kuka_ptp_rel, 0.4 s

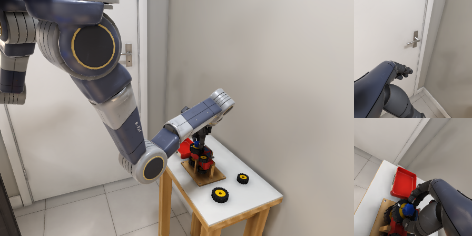R joints 1 27 0 75 32 -82 -58, 533 -107 125, 0 0 -100, 51 86 0, 35, tips 15 22 124, 24 72 125, 7 71 125, -10 41 63, -22 40 56. L joints 100 40 -21 132 68 -109 49, 306 420 435, 55 -35 -76, -58 -81 -5, 96, tips 15 12 123, 21 -106 124, 4 -106 125, -13 -107 122, -28 -104 102. Torso joints 607. Base. Camera -68 -589 579, 64 64 -42, 73 -69 5

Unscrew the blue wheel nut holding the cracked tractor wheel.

R: PTP_REL {A1 -17.25, A2 -9.56, A3 7.68, A4 12.85, A5 -31.81, A6 12.48, A7 54.04}
R: GRIP(34.8)
R: SET_ring({ring_x 0.0, ring_y -0.7, ring_z 1.7})
R: SET_little({little_x 0.2, little_y -0.2, little_z 3.2})
L: PTP_REL {A1 -0.08, A2 0.12, A3 -0.02, A4 -0.07, A5 -0.03, A6 0.01, A7 0.09}
